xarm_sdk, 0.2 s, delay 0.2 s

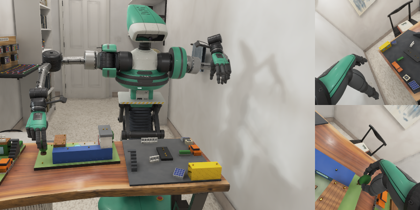R 523 -485 864, -1 1 -100, 100 8 -1, 25, tips 15 25 124, 24 65 126, 6 65 125, -10 42 56, -22 42 51. L 360 328 1126, 0 -1 -100, -100 1 0, 96, tips 15 12 123, 21 -106 124, 4 -106 125, -13 -107 122, -28 -104 102. Base. Camera 1654 -231 1336, -95 19 -25, 19 98 5
right.set_servo_cartesian([522.8, -484.8, 863.7, -179.3, -0.8, 94.8])
right.set_gripper_position(217)
right.move_thumb(14.9, 25.4, 124.2)
right.move_index(24.0, 65.2, 125.8)
right.move_middle(5.6, 64.7, 124.7)
right.move_ring(-10.4, 42.2, 56.0)
right.move_little(-21.9, 41.6, 50.9)
left.set_servo_cartesian([360.1, 327.9, 1125.7, -179.8, -0.4, -90.6])
left.set_gripper_position(850)
left.move_thumb(15.0, 12.0, 123.1)
left.move_index(21.1, -105.7, 124.2)
left.move_middle(4.0, -106.2, 125.3)
left.move_ring(-12.6, -106.9, 121.5)
left.move_little(-28.2, -104.4, 102.2)
base.move(0.0, 0.0, 0.0)

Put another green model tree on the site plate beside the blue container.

right.set_servo_cartesian([520.1, -491.0, 836.4, -179.4, -0.8, 95.5])
right.set_gripper_position(88)
right.move_thumb(16.8, 40.0, 120.4)
right.move_index(22.5, 55.6, 123.2)
right.move_middle(5.6, 60.1, 123.0)
right.move_ring(-10.1, 41.8, 56.6)
right.move_little(-21.5, 41.5, 50.7)
left.set_servo_cartesian([360.4, 328.0, 1125.6, -179.9, -0.4, -90.6])
base.move(0.0, -0.1, 0.0)
